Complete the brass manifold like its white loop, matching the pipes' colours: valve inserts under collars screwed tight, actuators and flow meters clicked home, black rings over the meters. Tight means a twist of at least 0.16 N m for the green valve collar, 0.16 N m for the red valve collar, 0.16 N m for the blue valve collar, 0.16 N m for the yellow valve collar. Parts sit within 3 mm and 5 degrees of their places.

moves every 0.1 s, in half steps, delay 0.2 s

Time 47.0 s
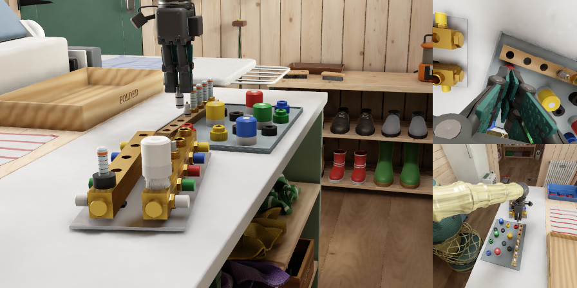C516 R479555547500600501525499597002e564457623

R504488395500492500500e473496431
R505492397500494500500e473500431
R506498399498494501500e474502433
R503502409498492501500e476506438
R504506421500492500500e479508446
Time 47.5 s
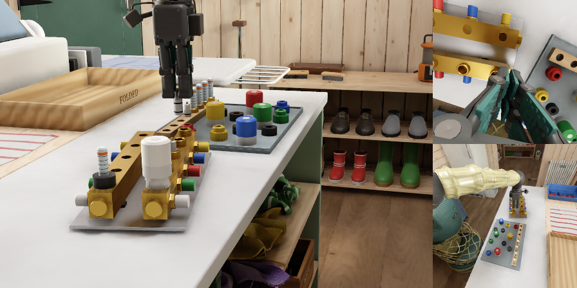C516 R480552519500600501519499598002e557455604

R503508441500492500500e484510459
R503510458498492501500e487508473
R501512476
R500510489500498500500
R499506498500498500500
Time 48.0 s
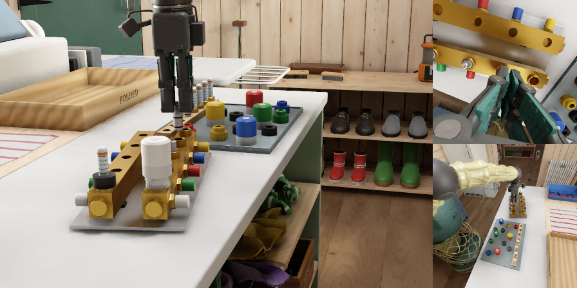C516 R481554502500600500511500599002e552457590

hold
hold
hold
R502508499
R502514499
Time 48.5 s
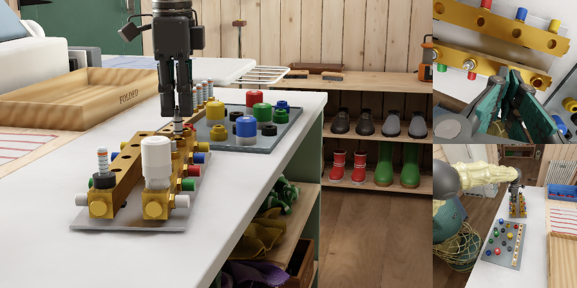C516 R481556501500600500510500599002e551458589

R500518500
R500518500
R502520499
R500524500
R500526500
